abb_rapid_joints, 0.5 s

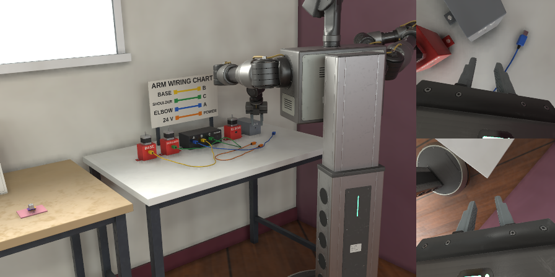R joints 119 56 -113 135 -72 11 99, 401 -308 211, 5 13 -99, 94 -35 0, 36. L joints 84 14 -93 72 -68 -16 124, 659 87 84, 31 -13 -94, -37 -93 0, 36. Torso joints 756. Base. Camera -1508 854 636, 94 -22 -26, -24 -97 -4
T_ROB_R: MoveAbsJ [119.2,55.5,-113.1,135.0,-71.6,11.1,99.3], vmax, fine, tool0;
T_ROB_R: g_MoveTo 35.9;
T_ROB_L: MoveAbsJ [83.8,13.5,-92.8,72.4,-67.7,-15.9,124.0], vmax, fine, tool0;
T_ROB_L: g_MoveTo 35.9;
Set_torso [756.4];
Set_base [0.0,0.0,0.0];

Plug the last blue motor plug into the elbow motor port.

T_ROB_R: MoveAbsJ [119.3,55.3,-113.0,135.1,-71.6,11.3,99.5], vmax, fine, tool0;
T_ROB_L: MoveAbsJ [82.4,-6.1,-99.2,41.6,-59.5,-5.0,108.0], vmax, fine, tool0;
